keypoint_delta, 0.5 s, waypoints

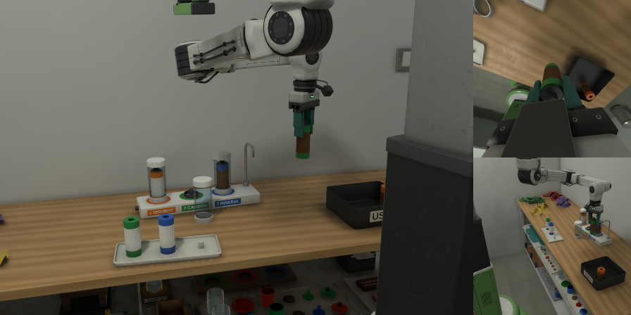R 196 336 1408, 0 100 0, 65 0 76, 41. Base. Camera 613, 0 28 96, 100 2 0

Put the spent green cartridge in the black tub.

R648578463500500516503499483 B500500500
